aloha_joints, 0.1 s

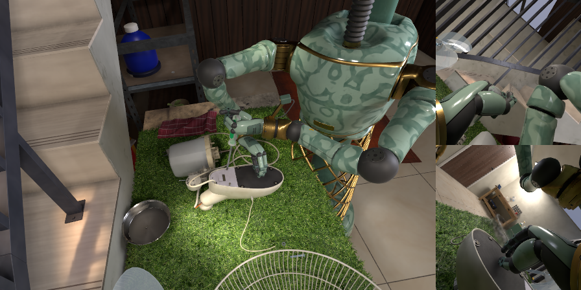R joints 103 18 -13 132 -71 83 -36, 286 -111 101, 36 35 -86, 37 79 48, 7, tips 12 30 104, 18 50 105, 4 50 105. L joints 75 -2 73 108 144 -55 -161, 294 -224 296, -15 -98 10, -99 14 -6, 0, tips 30 -57 88, 15 -31 53, 5 -31 50. Torso joints 473. Camera 730 144 740, -52 -48 -71, -60 79 -10
[1.313, -0.028, 1.268, 1.880, 2.518, -0.954, -2.810, 0.00, 0.030, -0.057, 0.088, 0.015, -0.031, 0.053, 0.005, -0.031, 0.050, 1.805, 0.307, -0.220, 2.308, -1.237, 1.448, -0.634, 0.09, 0.012, 0.030, 0.104, 0.018, 0.050, 0.105, 0.004, 0.050, 0.105, 0.473]

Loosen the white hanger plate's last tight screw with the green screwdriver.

[1.138, -0.254, 1.324, 1.767, 2.602, -1.435, -2.982, 0.00, 0.028, -0.061, 0.085, 0.016, -0.034, 0.049, 0.005, -0.034, 0.047, 1.790, 0.308, -0.215, 2.288, -1.234, 1.442, -0.628, 0.36, 0.013, 0.008, 0.106, 0.018, 0.049, 0.105, 0.004, 0.050, 0.105, 0.471]
